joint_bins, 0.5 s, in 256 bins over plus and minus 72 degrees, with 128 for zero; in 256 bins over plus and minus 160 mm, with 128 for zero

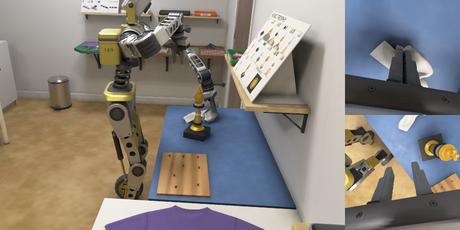R joints 117 71 -87 137 -64 91 8, 288 -204 372, 10 18 -98, 88 -48 0, 31. L joints 72 -2 -102 64 -118 59 53, 509 -86 62, 31 -14 -94, -40 -92 0, 3. Torso joints 474. Base. Camera 204 -1715 751, 4 91 -41, 100 -3 2

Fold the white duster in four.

127 127 127 128 126 127 130 72 131 146 128 151 129 134 134 0 128 128 128 128
